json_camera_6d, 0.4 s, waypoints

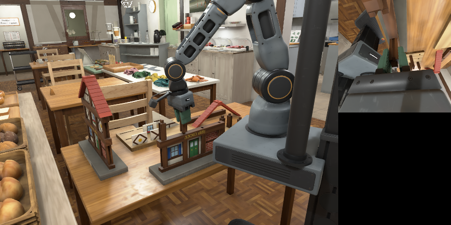R 53 21 878, 19 89 41, -53 -26 81, 20. Base. Camera 521, -4 -94 -33
{"arm": {"position": [0.053, 0.021, 0.878], "rotation": [-0.828, 0.369, -0.423, -0.529, -0.260, 0.808], "gripper": 0.020}, "base": [0.000, 0.000, 0.000]}

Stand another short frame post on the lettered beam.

{"arm": {"position": [0.053, 0.029, 0.881], "rotation": [-0.828, 0.369, -0.423, -0.529, -0.261, 0.808], "gripper": 0.000}, "base": [0.000, 0.000, 0.001]}
